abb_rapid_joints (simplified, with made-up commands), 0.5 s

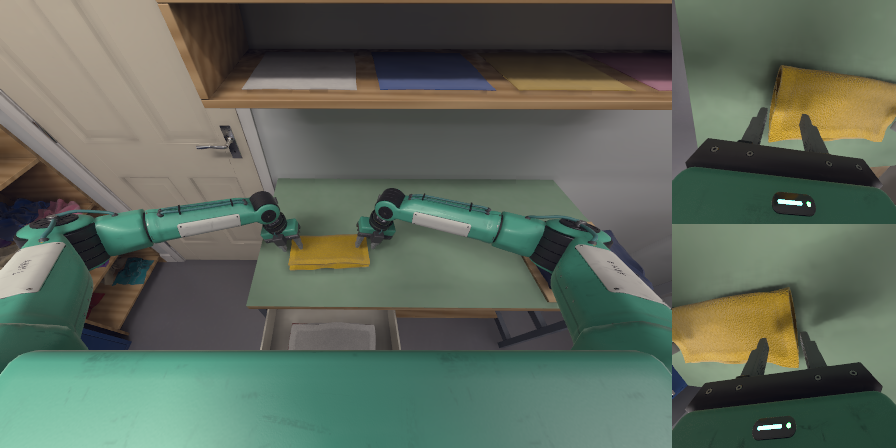R joints 61 35 -86 97 72 -69 59, 552 -103 867, -1 23 -97, 3 -97 -23, 47. L joints 65 42 -92 100 74 -64 62, 544 151 866, 1 -22 -98, 4 -97 22, 48. Torso joints 743. Base. Head 0 52. Camera 131 0 1527, 61 0 -79, 0 -100 0
T_ROB_R: MoveAbsJ [61.0,35.3,-85.6,96.8,71.6,-69.1,58.9], v10, fine, tool0;
T_ROB_R: g_MoveTo 47.1;
T_ROB_L: MoveAbsJ [65.2,41.7,-92.1,100.1,74.1,-64.0,61.6], v10, fine, tool0;
T_ROB_L: g_MoveTo 48.2;
Set_torso [743.3];
Set_base [0.0,0.0,0.0];
Set_head [0.0,52.0];

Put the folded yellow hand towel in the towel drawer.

T_ROB_R: MoveAbsJ [59.5,34.3,-87.3,93.9,70.1,-66.0,57.9], v60, fine, tool0;
T_ROB_R: g_MoveTo 42.1;
T_ROB_L: MoveAbsJ [63.6,40.4,-93.8,97.0,73.1,-61.1,60.4], v60, fine, tool0;
T_ROB_L: g_MoveTo 42.2;
Set_base [0.0,0.1,0.0];
